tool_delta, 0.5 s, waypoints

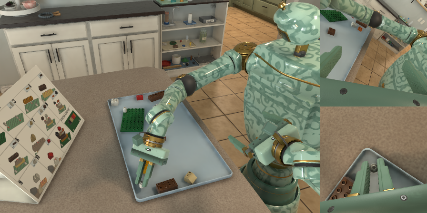R -58 665 546, -28 79 -55, -90 -1 43, 15. L 251 461 565, -32 25 91, 83 -40 40, 110. Base. Camera 707, 0 57 82, 100 0 0

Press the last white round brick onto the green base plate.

R426619390509500490485 L500500500500500500500
